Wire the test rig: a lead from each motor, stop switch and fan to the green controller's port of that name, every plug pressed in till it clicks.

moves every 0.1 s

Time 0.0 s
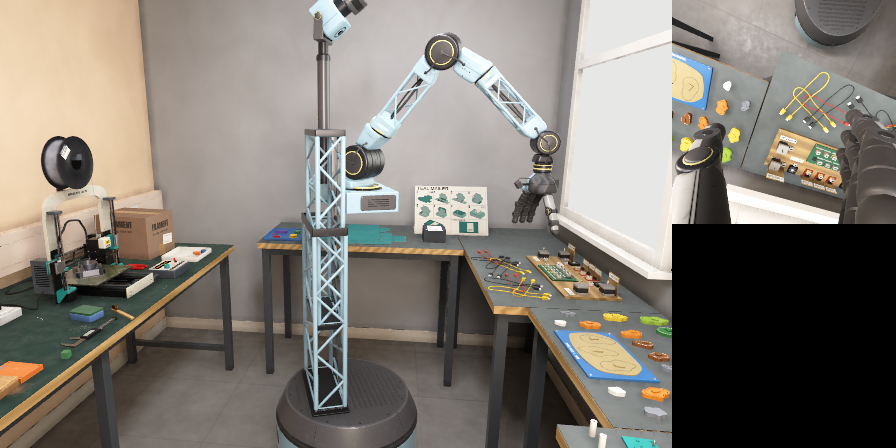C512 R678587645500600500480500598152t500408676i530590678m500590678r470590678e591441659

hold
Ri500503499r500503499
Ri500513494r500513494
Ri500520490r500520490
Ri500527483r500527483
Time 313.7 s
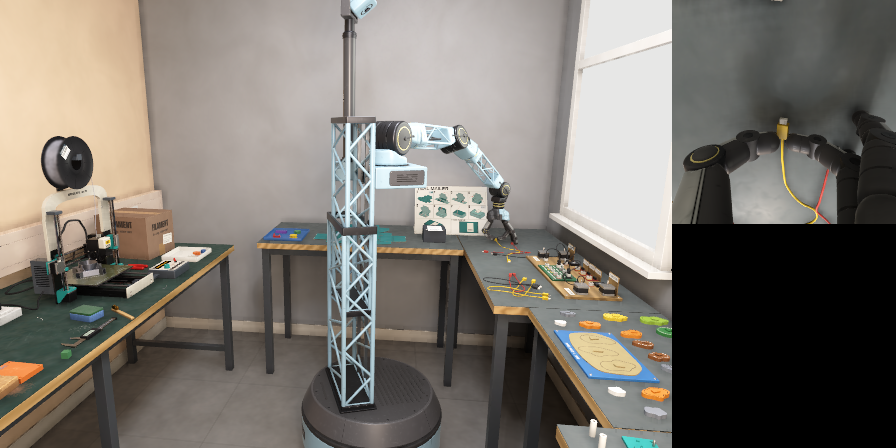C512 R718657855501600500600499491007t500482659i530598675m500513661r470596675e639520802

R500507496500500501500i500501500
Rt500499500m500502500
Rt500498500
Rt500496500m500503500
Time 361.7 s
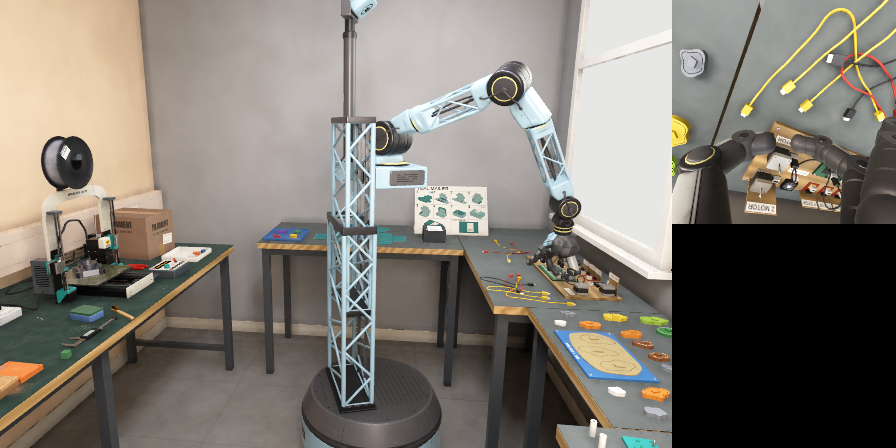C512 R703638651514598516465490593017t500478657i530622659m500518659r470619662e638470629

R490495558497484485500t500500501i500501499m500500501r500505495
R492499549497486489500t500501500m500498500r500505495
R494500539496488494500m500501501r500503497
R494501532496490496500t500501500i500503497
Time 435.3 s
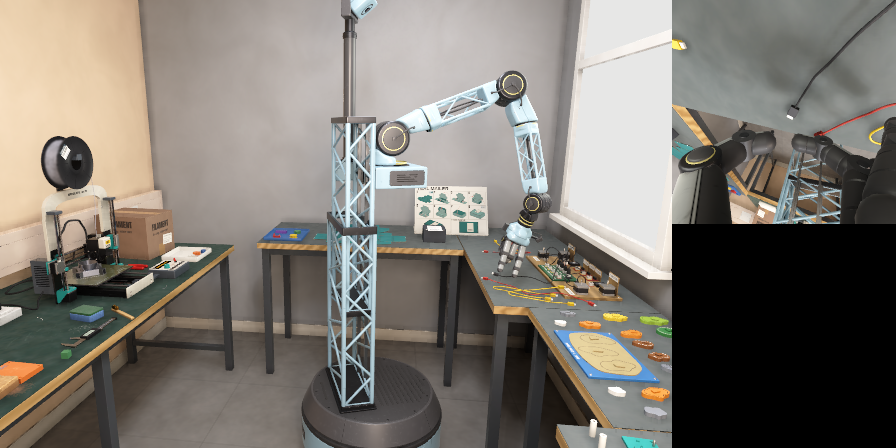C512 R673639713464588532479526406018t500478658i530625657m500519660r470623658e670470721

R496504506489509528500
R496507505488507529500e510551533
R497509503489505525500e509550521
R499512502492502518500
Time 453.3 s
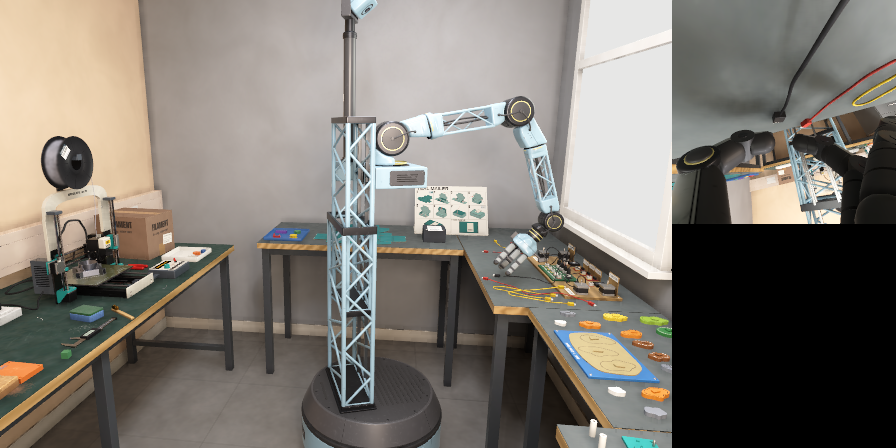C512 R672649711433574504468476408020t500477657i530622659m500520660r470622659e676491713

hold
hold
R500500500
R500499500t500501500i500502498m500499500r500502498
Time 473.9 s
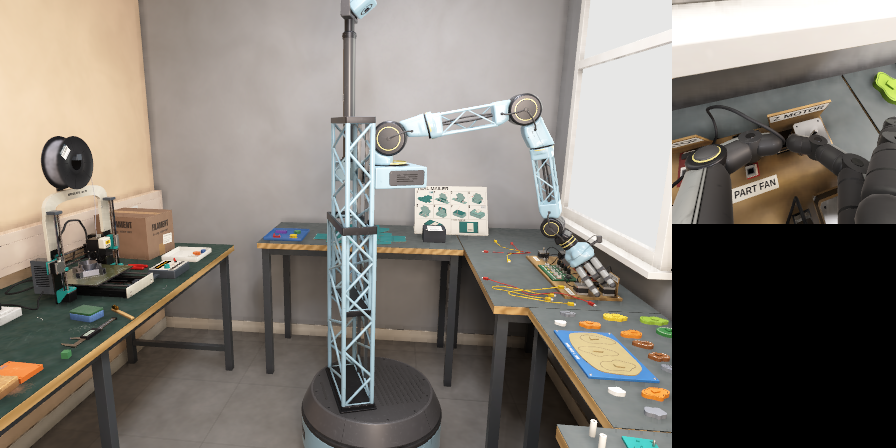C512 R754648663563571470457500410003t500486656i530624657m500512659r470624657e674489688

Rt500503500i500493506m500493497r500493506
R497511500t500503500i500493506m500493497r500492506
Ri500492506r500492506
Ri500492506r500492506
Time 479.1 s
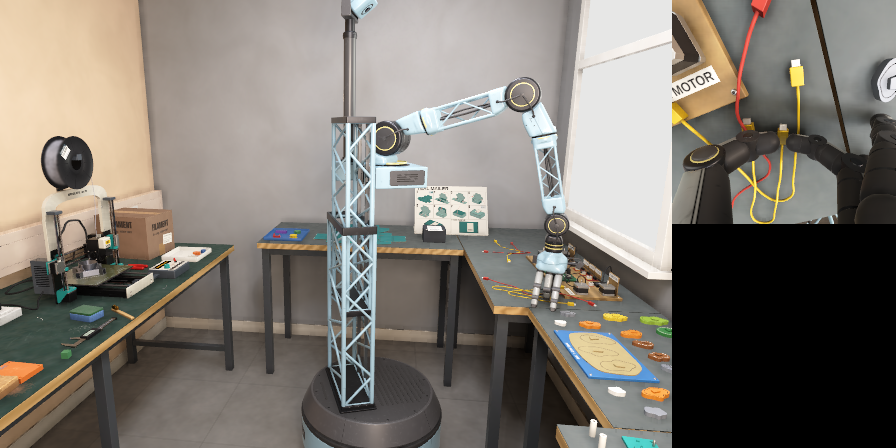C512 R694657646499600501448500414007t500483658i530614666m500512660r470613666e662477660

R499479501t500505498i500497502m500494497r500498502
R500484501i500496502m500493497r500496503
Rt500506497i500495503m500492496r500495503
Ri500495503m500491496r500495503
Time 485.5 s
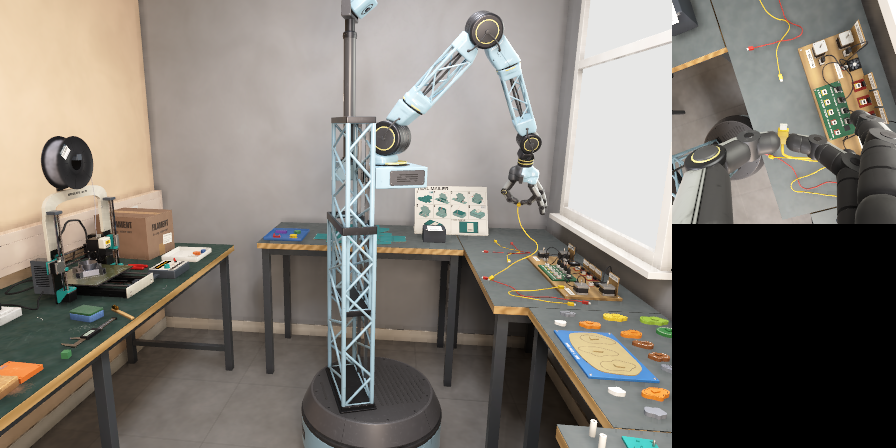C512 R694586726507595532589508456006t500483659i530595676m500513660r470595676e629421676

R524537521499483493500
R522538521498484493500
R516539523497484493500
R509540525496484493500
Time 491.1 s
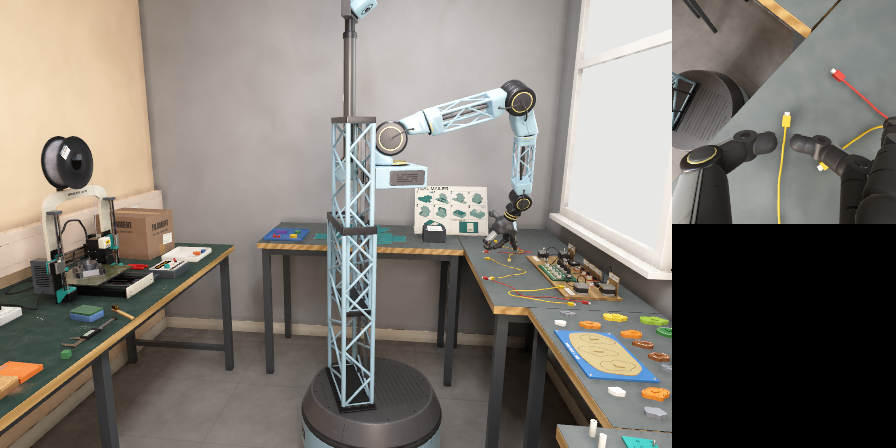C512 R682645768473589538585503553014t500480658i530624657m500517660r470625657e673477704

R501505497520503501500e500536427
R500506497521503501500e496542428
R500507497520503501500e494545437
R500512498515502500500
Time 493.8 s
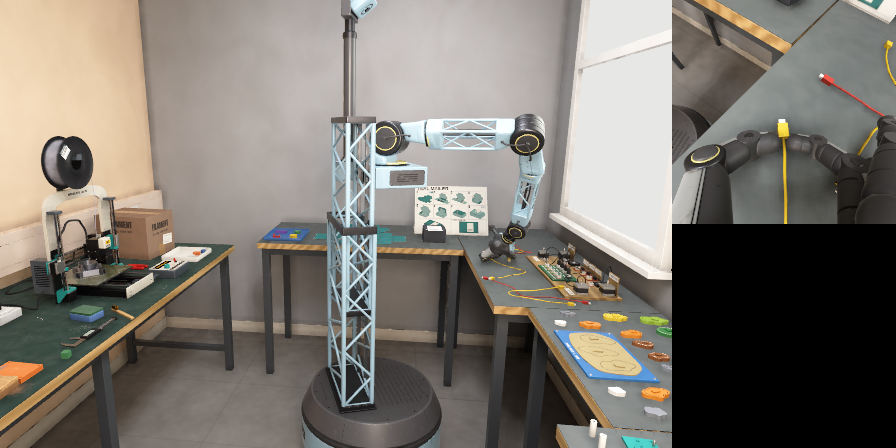C512 R681658772482571568591487538006t500484658i530619662m500513660r470621661e671511666

Rt500518489i500492506m500471479r500490508
Rt500519488i500492506r500490508
R498499500i500492505
R498495500i500492505r500489508
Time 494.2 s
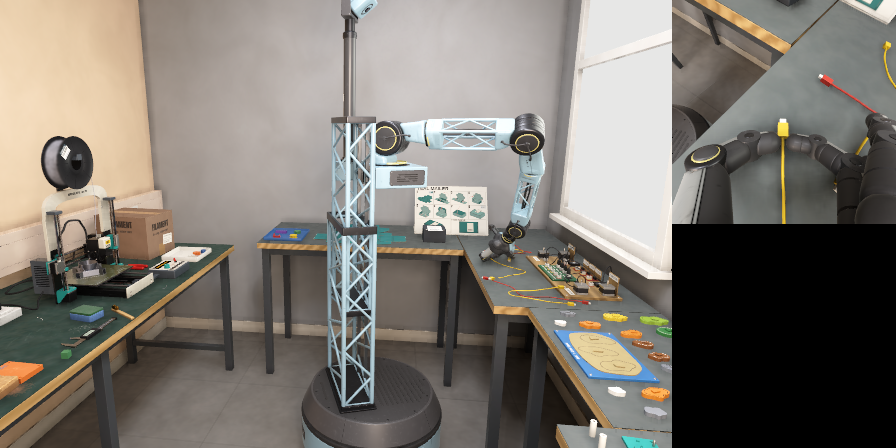C512 R681657772482571568591486538006t500484659i530609669m500513660r470616665e671511665

R499488501i500492505
R499484501i500492505
R500489500i500492505m500472481
R500496500t500515490i500493504m500477485r500501500
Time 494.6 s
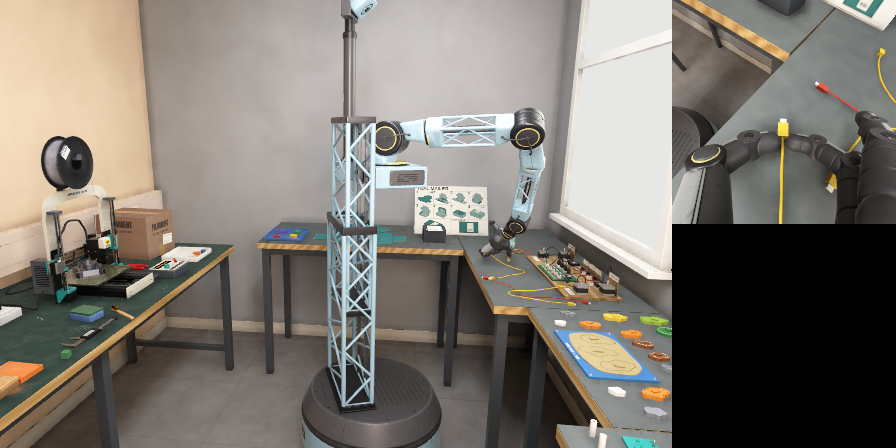C512 R681652772481571568591488538006t500483659i530599675m500513660r470604673e670506666

Rt500512493i500494503m500482490r500500499
Rt500510494i500497501m500484492r500501499
R500498500i500499500r500498501
R503486500499500498500r500495502
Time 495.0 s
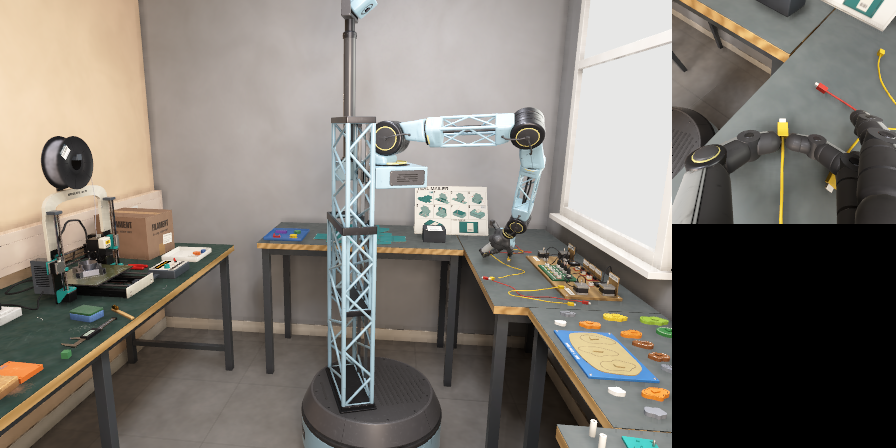C512 R681652772481571568591488539006t500483659i530595676m500512661r470604673e670506666

R507472501499500496500i500499500m500485491r500496502
R511458501497499492500r500497501
R512450501495497488500r500496502
R513446502494496485500t500511493m500483489
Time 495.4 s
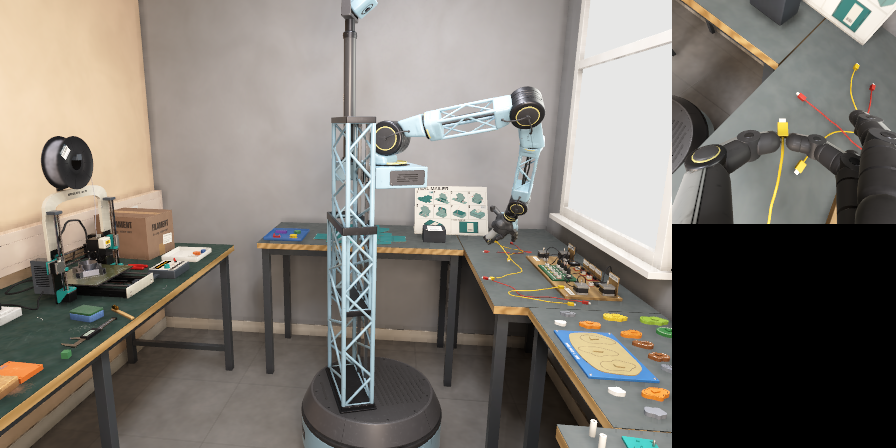C512 R686633772490577563588477542006t500483659i530594677m500512661r470598675e668488667

R512447503493496483500t500510494m500485491r500496501
R513448503493496483500
R512450503492495483500r500498500
R511453503492495483500
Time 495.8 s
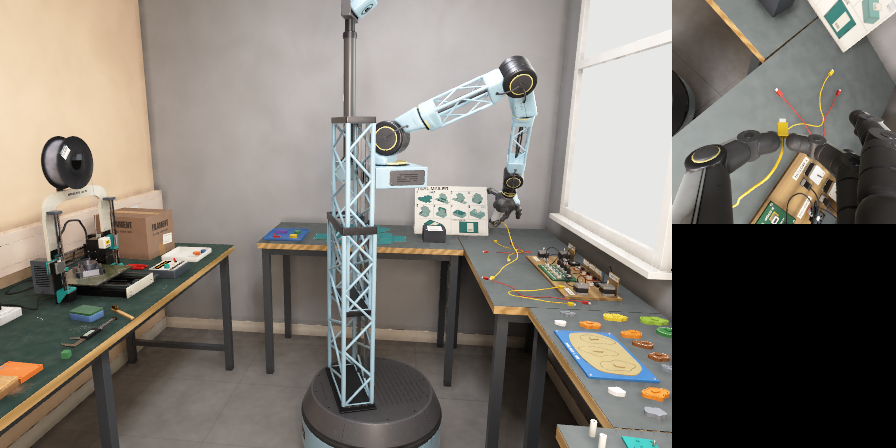C512 R692611773507583555576460551006t500483659i530594677m500512661r470594676e661461674

R511455503491495484500t500512493m500482489
R511457502491495485500t500514491m500479486
R512459501490495485500t500516490m500476484
R513460499490495485500r500500501
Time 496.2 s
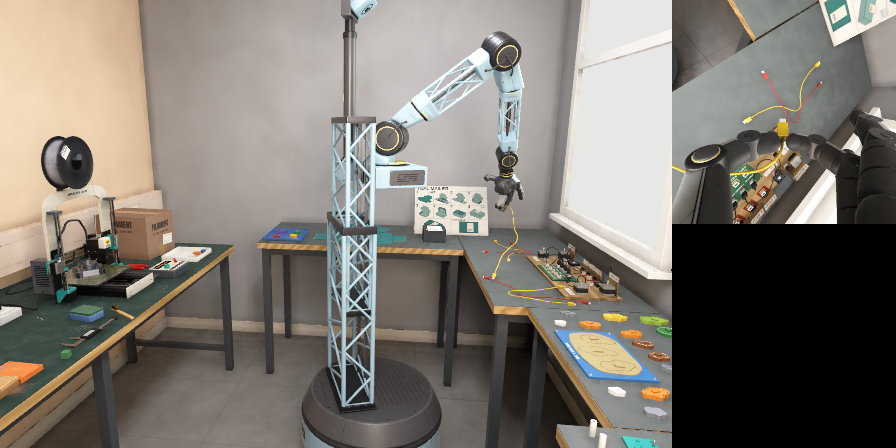C512 R697593774523587544562452562006t500483659i530594677m500512661r470594676e649438688

R518467490488494485500t500513492i500498501m500480487r500498502
R526479478486493484500t500511493m500484490
R528500470484492484500t500512493i500499500m500483489r500499500
R525521465484492485500t500514492i500501499m500480487
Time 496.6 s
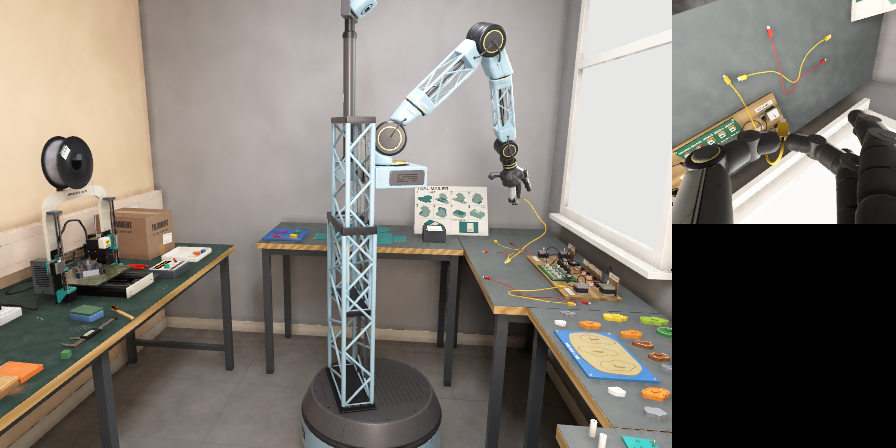C512 R708588764540587531542453578006t500483659i530592677m500512661r470592677e640425704

R521534464484493486500t500515490m500477484r500501499
R519539464483493487500t500517489m500474482r500502499
R518541466482493488500t500519487i500501500m500472479
R518541466483494489500t500520486m500470478
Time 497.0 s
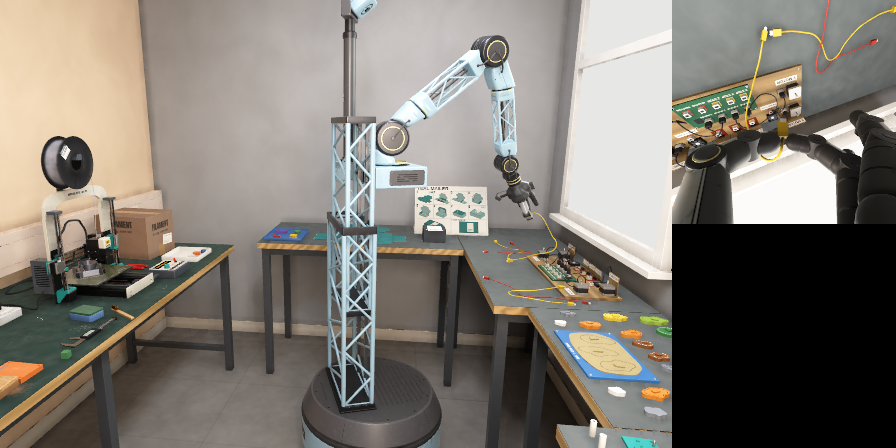C512 R717604749553584516525467591006t500483660i530594676m500512661r470594676e648434717

R519541465484494491500
R519541464484495493500
R518542465485495494500
R517543468486496495500e524545523
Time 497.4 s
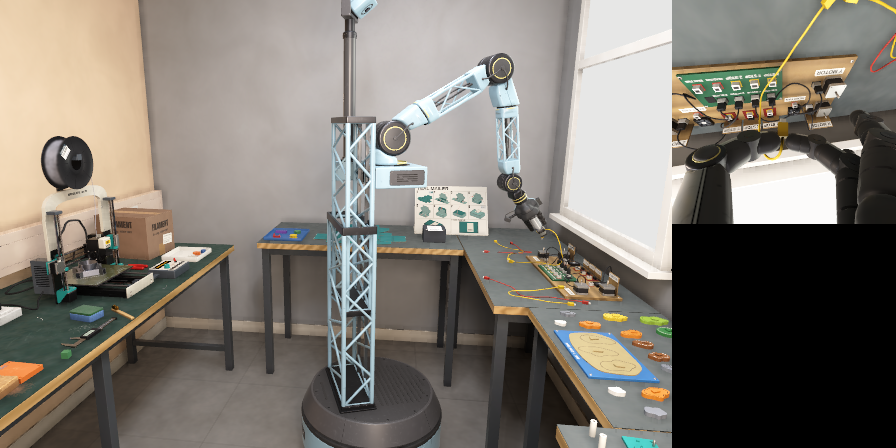C512 R725620734560580504514485598006t500483660i530594676m500512661r470594676e659449728

R515546470487496496500e523548520
R513548473489497496500
R508544482493498498500
R503538491496499499500
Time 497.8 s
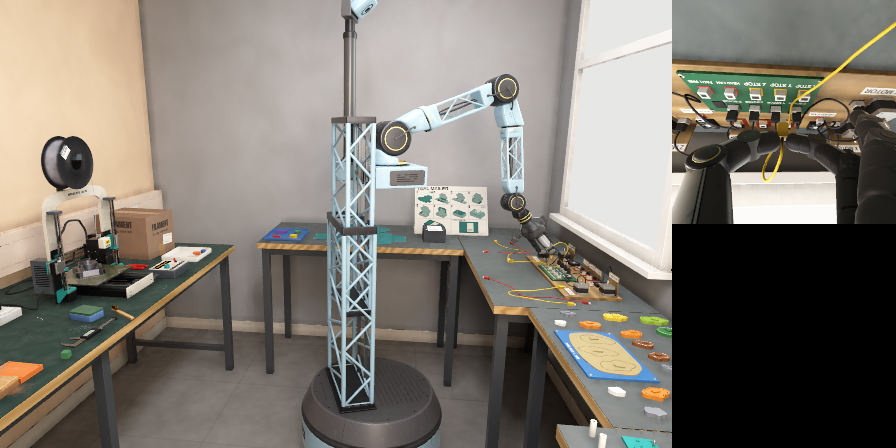C512 R731638725563577497509497600006t500483660i530594676m500512661r470594676e667469734

R499525496
hold
R499502500m500471478
Rt500517489i500498501m500476483r500498501
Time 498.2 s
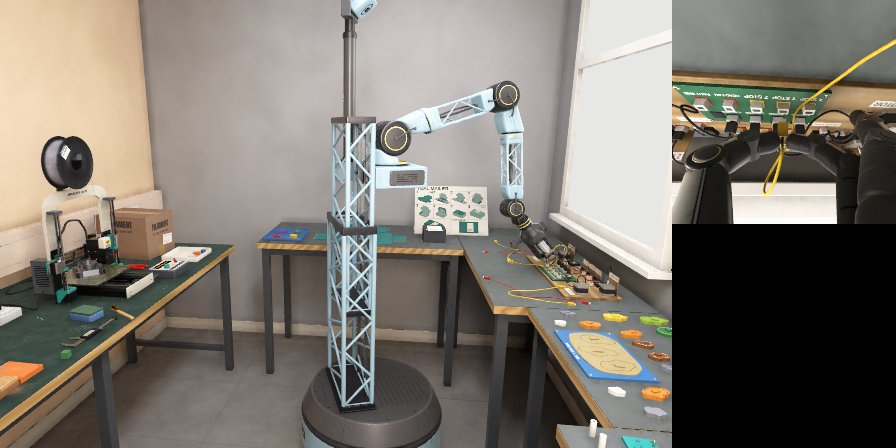C512 R730643724564577496509498600006t500483660i530594677m500512661r470594676e669475736

Rt500513491i500494502m500480487r500494502
R500503500500501500500t500510493i500496502m500485491r500496502
R499506500499503501500i500499500r500499500
R499506501i500502499r500503499
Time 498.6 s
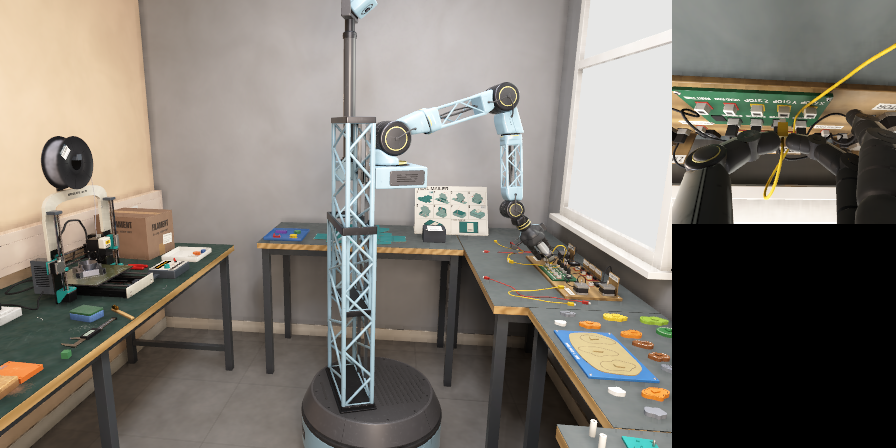C512 R730645724563577494512498599006t500483659i530590678m500512661r470591678e669476738

R500503501499501500500
Ri500503499r500503499
hold
hold
R499500500500499500500
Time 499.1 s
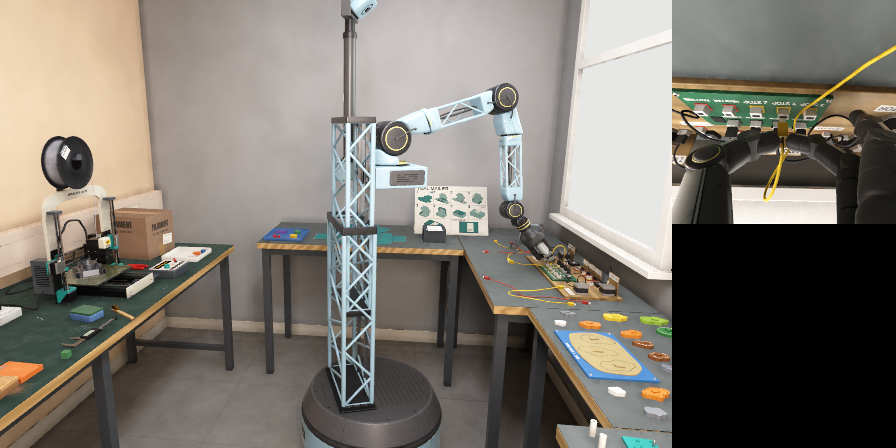C512 R730645725563577493512499599006t500483659i530594677m500512661r470594677e669477739

R499501499501497499500
R499502499
R500502499
R500502500501500500500
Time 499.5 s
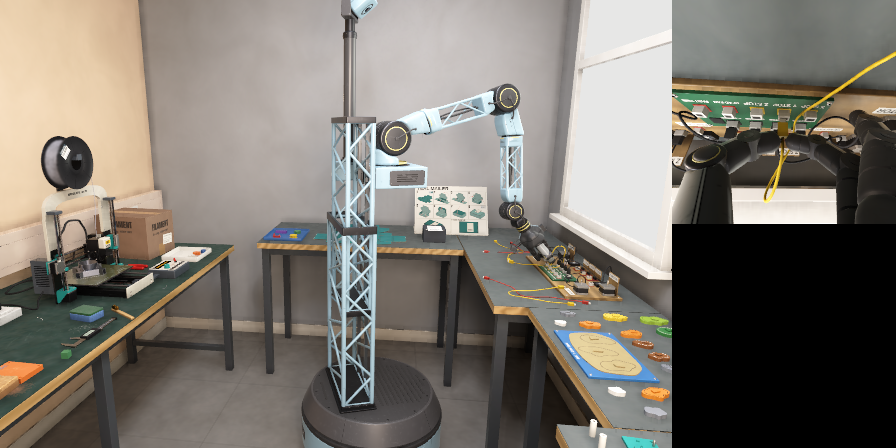C512 R730646724564577496509498600006t500483659i530594677m500512661r470594677e670478737

R500503500
R500503500
Rt500512493i500501500m500483489
Rt500514492m500480487
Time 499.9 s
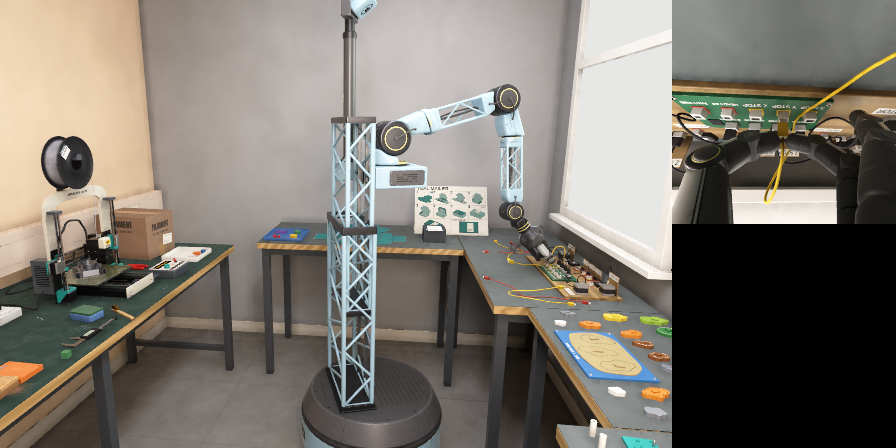C512 R730646724564577496509497600006t500483659i530594677m500512661r470594677e670478736

Rt500515490m500477484
Rt500518488m500474481
Rt500520486m500471478
R500501500
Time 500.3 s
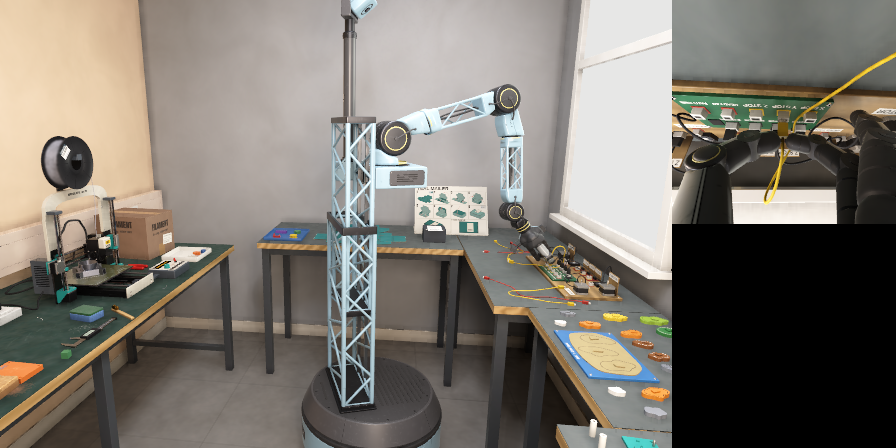C512 R730646724564577496509497600006t500483659i530595677m500512661r470594677e670478736

R500502501
R499504501
hold
hold
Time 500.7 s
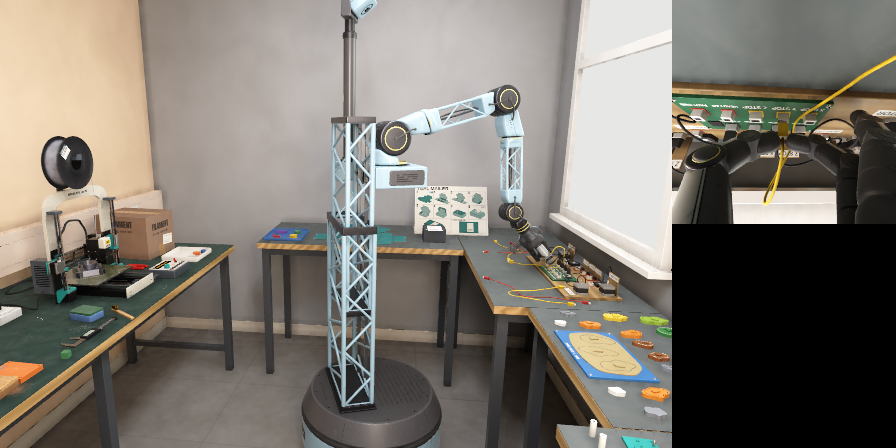C512 R730647724564577496509497600006t500483659i530595677m500512661r470594677e671479737

hold
R500501500t500519488m500472480
R500499500t500513492m500480487
Rt500505497m500493496
Rt500499500m500501500
hold
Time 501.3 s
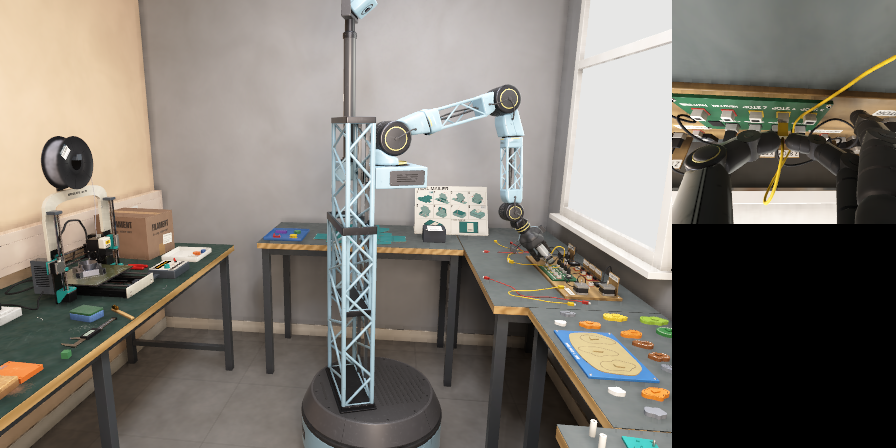C512 R730647724564577496509497600006t500483659i530595677m500512661r470594677e670479737

Rt500498500m500501500
Rt500498500m500502500
Rt500497500i500512493m500504500r500513494
Rt500499499i500517491m500503499r500520489
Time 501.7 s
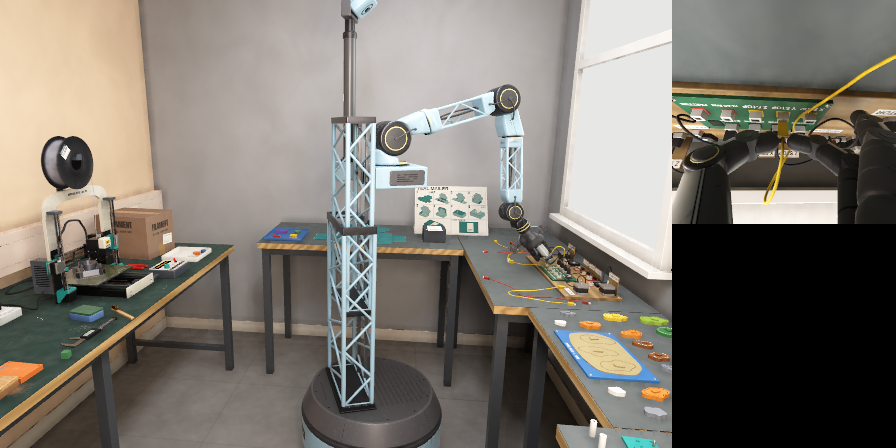C512 R730646725564577496509497600010t500481659i530597675m500515661r470597675e670478737

Rt500500499i500519489r500519489
Rt500501499i500515490r500515490
R500499499i500508494r500512491
R501495499499501498500i500505496r500508493e499498501
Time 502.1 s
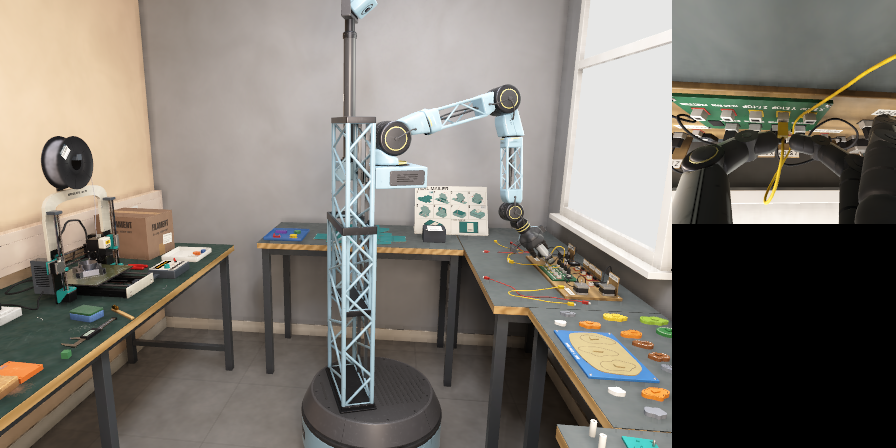C512 R730646724564577496509497600012t500481658i530618663m500516660r470619662e670478736

R501491500498501496500i500505496r500505495
R503493500497502495500i500505495r500504497
R505497499497503494500
R504500500i500505496
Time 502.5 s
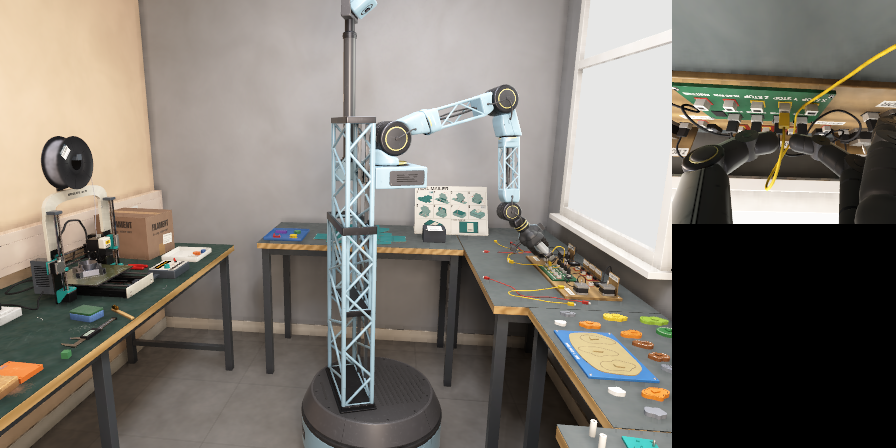C512 R731644724569572492512500599012t500481658i530620661m500516660r470623658e670479741

Ri500505496
hold
Rt500502500m500498500
Rt500505500m500495500
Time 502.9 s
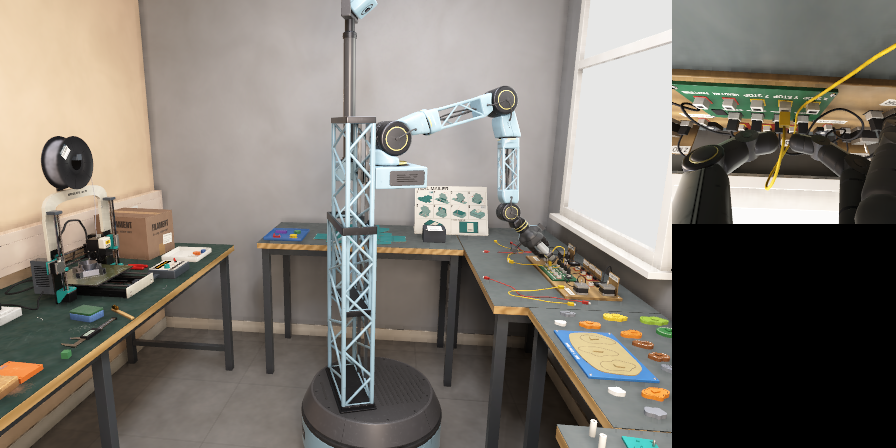C512 R732644724570571491513500599011t500482658i530624657m500516660r470625657e669480742

Rm500495500
Rt500505500m500495500
Rt500504500m500495500
Rt500504500m500495500
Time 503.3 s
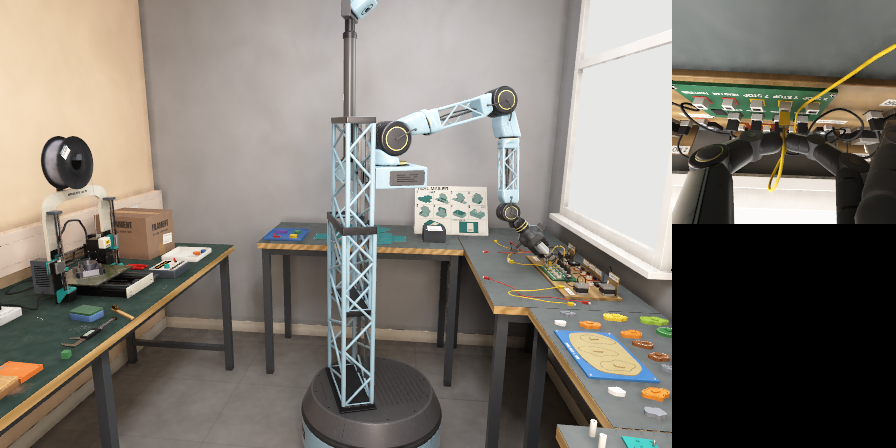C512 R732644724570571491513500599001t500487658i530625657m500511660r470625657e669480742

Rt500505499m500494499
Rt500501499m500498499
Rt500503498i500498502m500494497r500497503
Rt500505497i500493506m500492496r500493506
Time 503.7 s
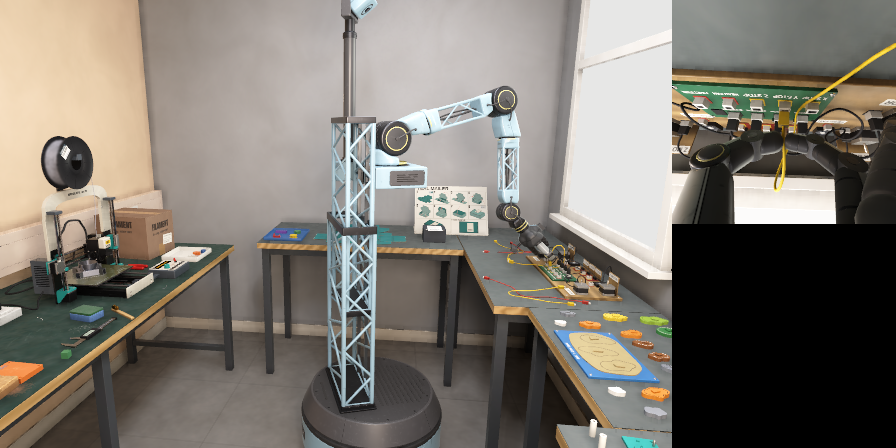C512 R732644724570571491513500599000t500487659i530625657m500510661r470625657e669479742

Ri500492506m500492496r500493506
R500502500i500492506r500492506
R500504500i500492506r500492506
R500505500t500504497i500492505r500492506
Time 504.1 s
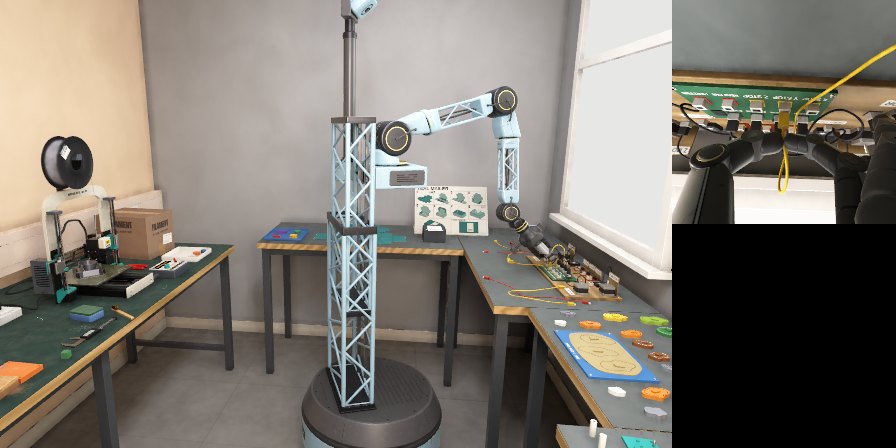C512 R732644724570571491513500599000t500488658i530615665m500509660r470615665e670480742

R500506500i500492505r500492505
R500507500i500492505r500492505
R500508500i500492505r500492505
R500508499i500492505r500492505
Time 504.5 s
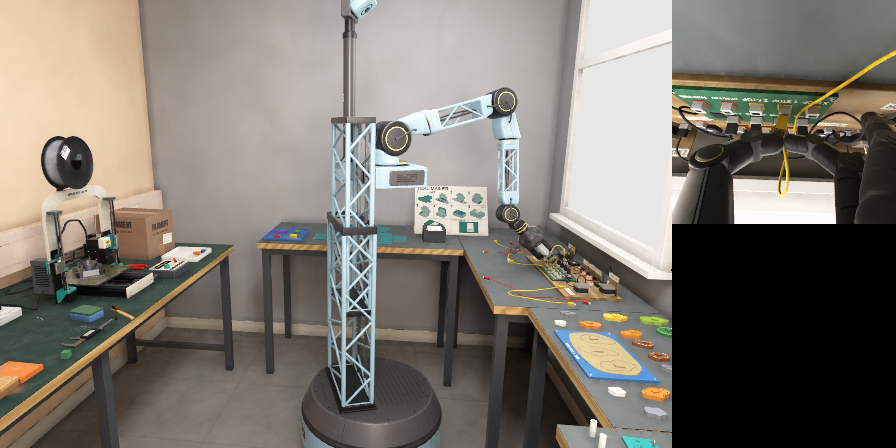C512 R731645724570571491513500599000t500487657i530604672m500509659r470605671e670481742

R500508500i500492504r500493504
R500509500
R500510500
R500510499i500497501r500498501
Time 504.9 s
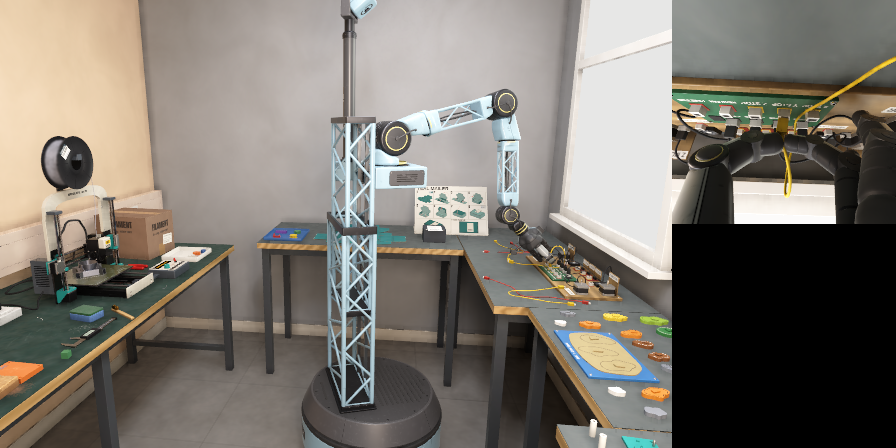C512 R732647724570571491513500599000t500488656i530597675m500509658r470599675e670483743

R500511499
R499511499
hold
hold
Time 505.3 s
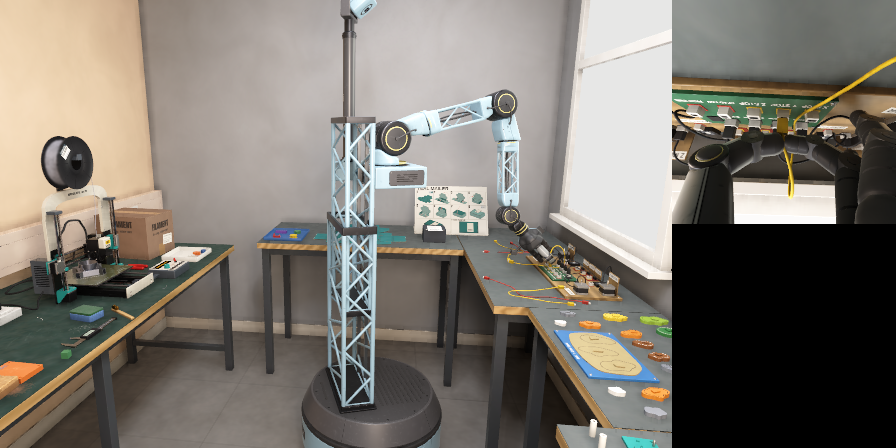C512 R732647725570571491513500599000t500488655i530595676m500509658r470598676e670483743

R499504499t500502501i500503499m500495500r500502499
R499496499t500499502i500514493m500500501r500513492
R494485496t500495502i500521488m500505502r500517490
R486475494t500494501m500507501r500522485
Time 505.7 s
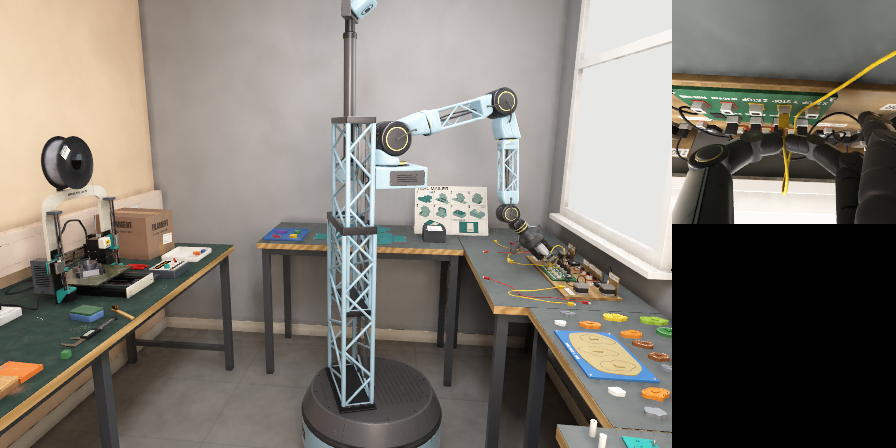C512 R731644724569571491513500599002t500486658i530607670m500511660r470608669e669480743

R477469492504501502500t500494500i500516489m500506500e493463478
R471471495510503507500t500499500i500512491m500502500r500508493e492456461
R473483512518506514500t500497500m500503500r500504496e492458452
R477494534523510520500t500498500m500502500r500503497e493467449
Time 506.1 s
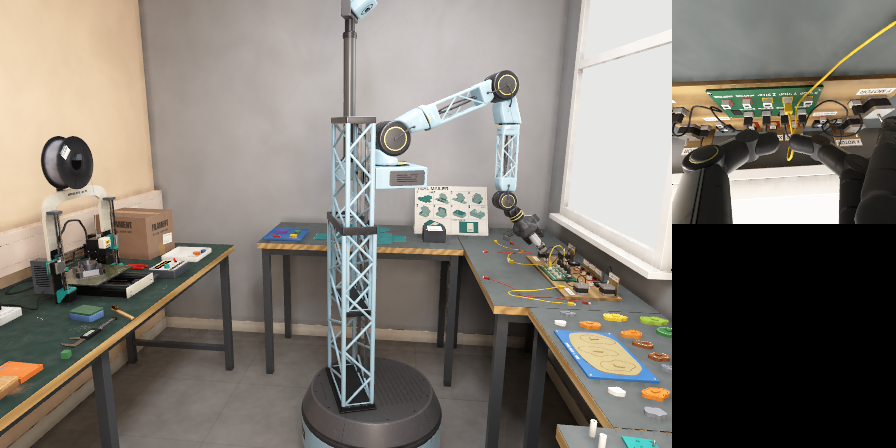C512 R720633724562579498518488598011t500482658i530624658m500516660r470621661e666463730

R481500544523514524500r500505496
R483502544520517526500
R482505543515521526500
R483508543511524525500r500501499
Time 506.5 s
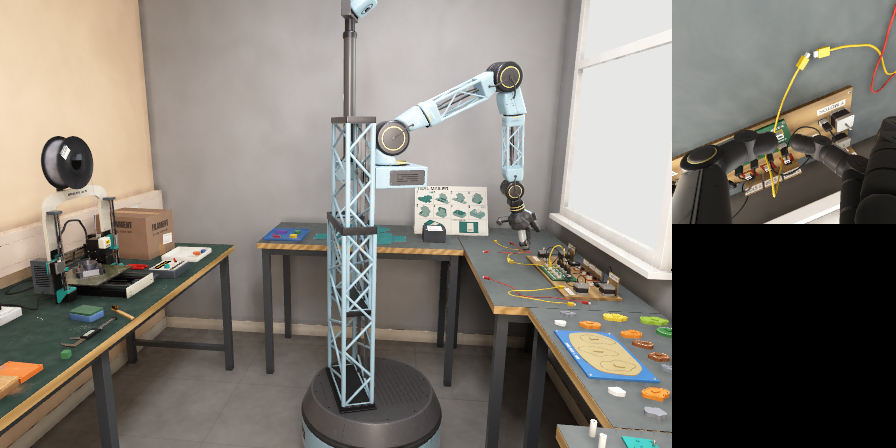C512 R711635742533594510549474583014t500480658i530623658m500518660r470625657e664457721

R485514539505521521500
R489517531501518516500
R490518526499516513500e496517552
R492522520498513510500e498522543
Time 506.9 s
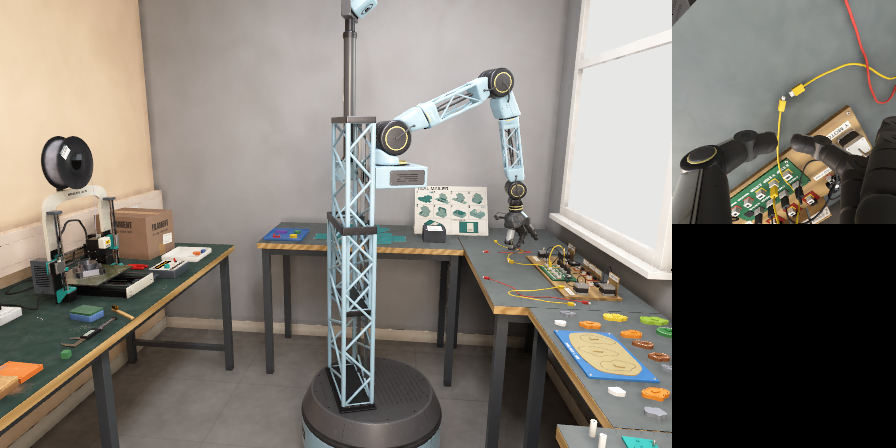C512 R705641756510599507576488564014t500480658i530623658m500518660r470625657e663462741

R495527513497510507500e501526534
R498522506497506504500
R499510502
hold
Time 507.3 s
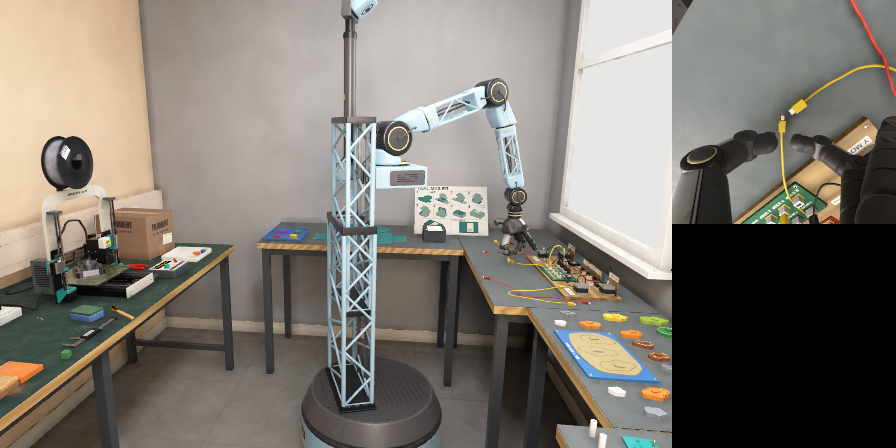C512 R703650760504600502583496556014t500480658i530623658m500518660r470625657e663471752

hold
R500502500
R500512500501501500500
R500521500501502500500
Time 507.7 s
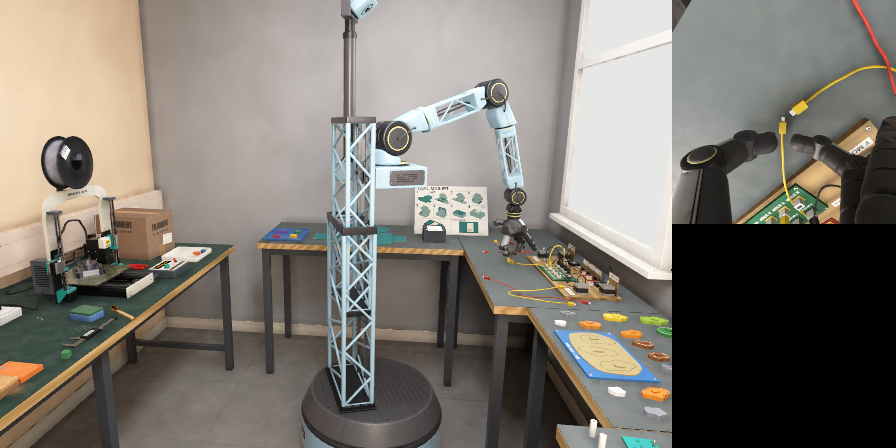C512 R703652760504600503583495556014t500480658i530623658m500518660r470625657e664472751

R501522500
R500517501
R499509500
hold
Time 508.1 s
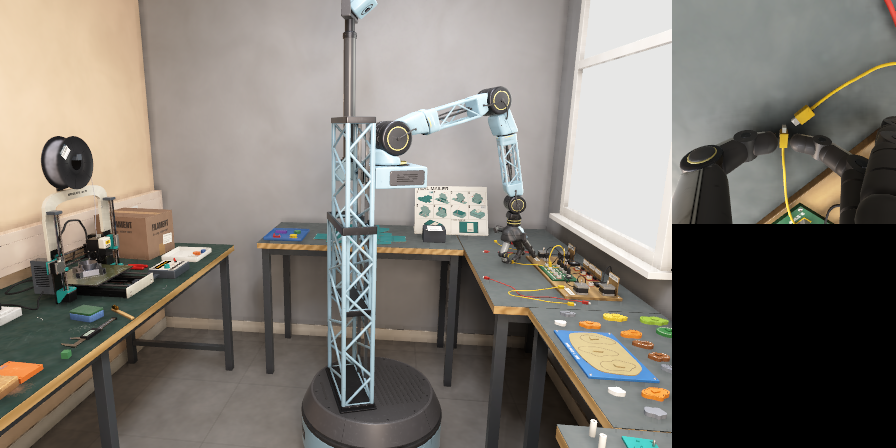C512 R703659760504600503583495555014t500480658i530623658m500518660r470625657e666479751

hold
Rt500502500m500498500
Rt500505500m500495500
hold
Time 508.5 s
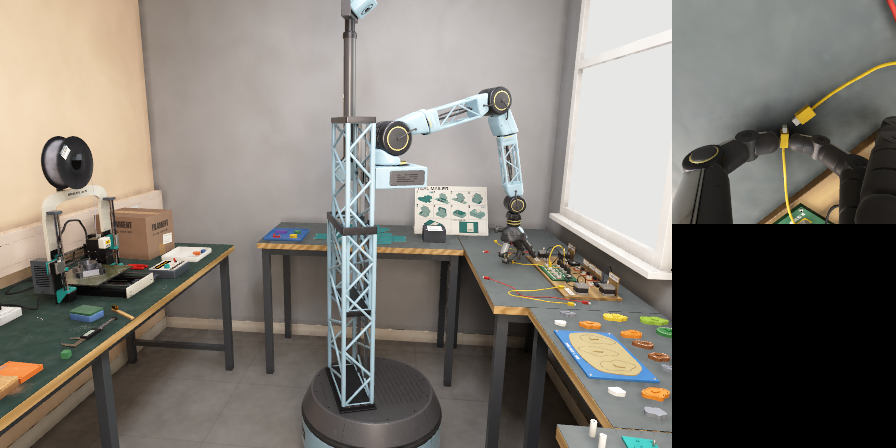C512 R703659759504600503583495555009t500483658i530623658m500515660r470625657e667479751

Rt500504500m500495500
Rt500499500m500498499
Rt500502498i500499501m500494496r500496503
Rt500505496i500495504m500490493r500493506
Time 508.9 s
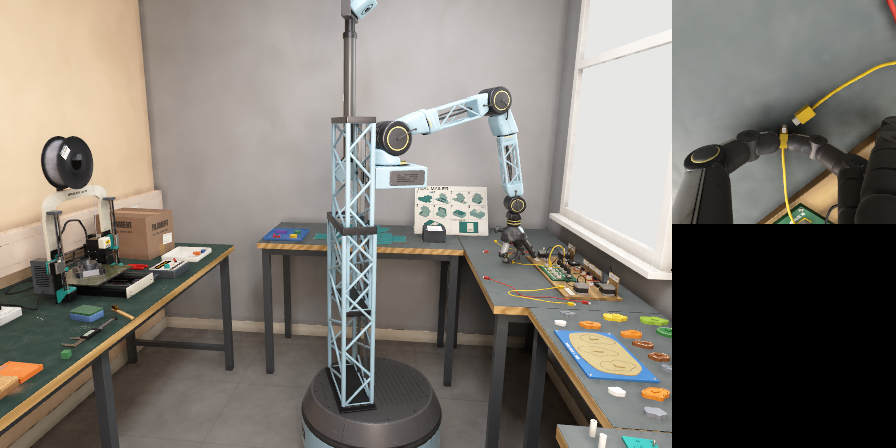C512 R703659759504600503583495555006t500484657i530623659m500513659r470623659e667479751

Rt500507496i500491507m500489494r500493506
R500500500i500492507r500492506
Ri500492506r500492506
Ri500492505r500492506
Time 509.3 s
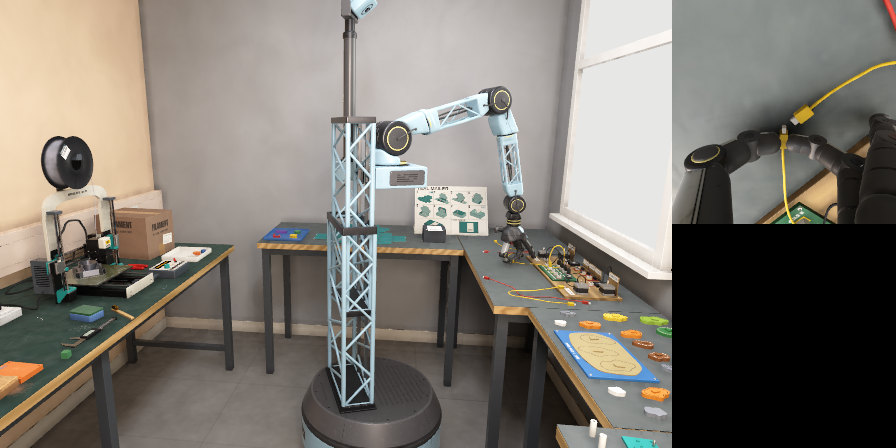C512 R703659760505600504583494555005t500484657i530612667m500512659r470619662e667478750

Rt500507497i500492505m500489495r500492506
Ri500492505
R499498500i500492505r500492506
R499494499
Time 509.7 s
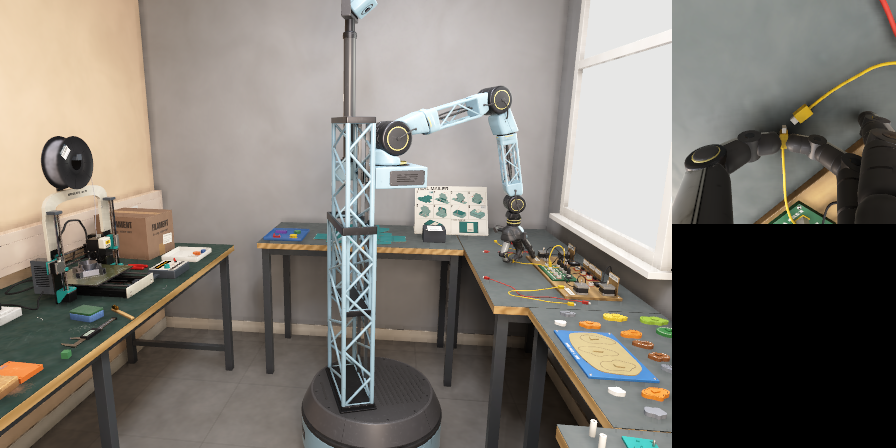C512 R703658760505600504583494555004t500485657i530602673m500512659r470615664e666478750

R499488499r500492506
R499484500r500492505
R500487500r500492505
R500495500r500492505
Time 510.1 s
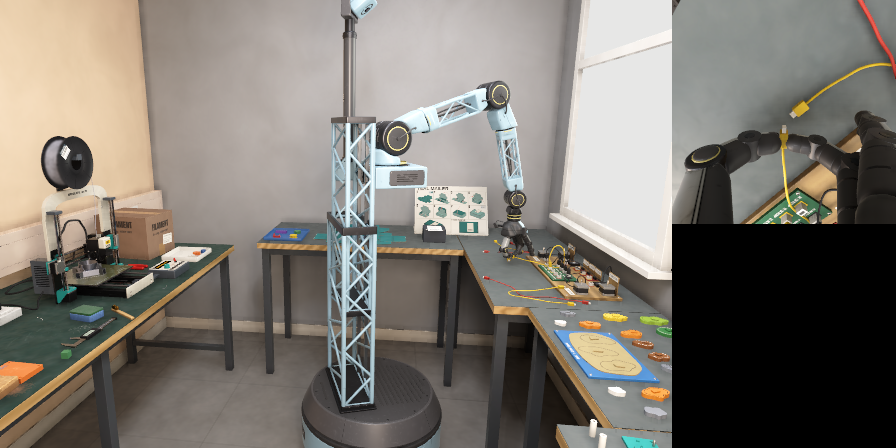C512 R703653759504600503583495555004t500485657i530600674m500512659r470606671e665473750

R500500500r500492504
hold
R498499499
R488498493501493497500r500496502
